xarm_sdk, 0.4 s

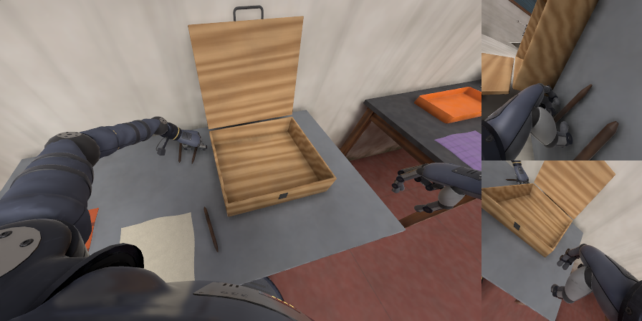R 409 -331 1055, 0 0 -100, 82 57 0, 39, tips 15 20 124, 24 74 125, 6 74 125, -10 40 66, -22 39 60. L 617 379 798, 30 7 -95, -22 97 0, 22, tips 16 -21 106, 17 -73 108, 6 -44 74, -10 -40 66, -21 -39 60. Base. Head 15 52. Camera 122 19 1440, 60 16 -79, 26 -97 0
right.set_servo_cartesian([409.4, -330.5, 1055.3, 179.9, -0.2, 124.9])
right.set_gripper_position(349)
right.move_thumb(15.0, 19.7, 124.4)
right.move_index(23.8, 73.9, 125.2)
right.move_middle(6.3, 74.5, 125.2)
right.move_ring(-10.1, 40.1, 66.2)
right.move_little(-21.8, 39.2, 59.6)
left.set_servo_cartesian([617.4, 378.8, 798.0, -179.9, 18.0, -167.0])
left.set_gripper_position(197)
left.move_thumb(16.3, -20.9, 106.1)
left.move_index(16.6, -72.7, 107.6)
left.move_middle(6.3, -43.5, 73.8)
left.move_ring(-9.8, -40.2, 65.9)
left.move_little(-21.4, -39.2, 59.8)
base.move(0.0, 0.0, 0.0)
head.move(14.9, 52.0)

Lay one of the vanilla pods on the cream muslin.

right.set_servo_cartesian([409.7, -330.3, 1055.2, 180.0, -0.2, 124.9])
right.set_gripper_position(348)
right.move_thumb(15.1, 19.5, 124.4)
right.move_index(23.7, 73.6, 125.3)
right.move_middle(6.2, 74.5, 125.2)
right.move_ring(-10.2, 39.5, 65.8)
right.move_little(-21.5, 39.2, 59.7)
left.set_servo_cartesian([617.4, 379.2, 796.5, -180.1, 18.0, -167.1])
left.set_gripper_position(115)
left.move_thumb(17.0, -26.7, 106.1)
left.move_index(17.3, -64.0, 107.3)
left.move_middle(6.3, -43.3, 74.6)
left.move_ring(-9.9, -39.6, 65.7)
left.move_little(-20.9, -39.0, 60.4)
head.move(14.8, 51.9)
